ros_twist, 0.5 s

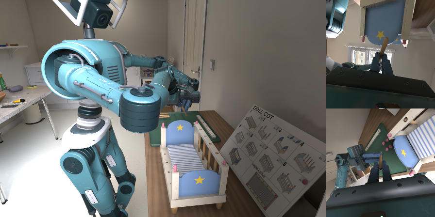R 402 7 1077, 33 61 -72, -18 -71 -68, 10. L 428 57 1029, -29 -89 -36, 93 -35 12, 8. Base. Camera 360 -794 1352, -4 94 -35, 100 4 0

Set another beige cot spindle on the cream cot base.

right_twist: {linear: {x: 0.000, y: 0.000, z: 0.000}, angular: {x: 0.00, y: 0.00, z: 0.00}}
right_gripper: {position: 0.000}
left_twist: {linear: {x: 0.000, y: 0.000, z: 0.000}, angular: {x: 0.00, y: 0.00, z: 0.02}}
left_gripper: {position: 0.026}
cmd_vel: {linear: {x: 0.000, y: 0.000}, angular: {z: 0.000}}
